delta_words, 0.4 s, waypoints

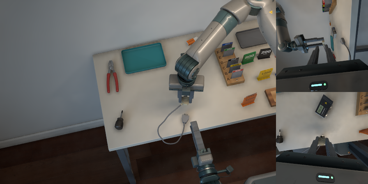R 84 1345 663, 0 100 1, 100 0 -10, 30. L 110 1342 541, -20 0 98, 0 100 0, 27. Camera 1473, -7 88 46, 100 8 0

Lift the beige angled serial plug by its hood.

R right 3 up 9 near 9 tipnear 1 ccw 17 close 10 L left 8 down 1 away 34 tipaway 0
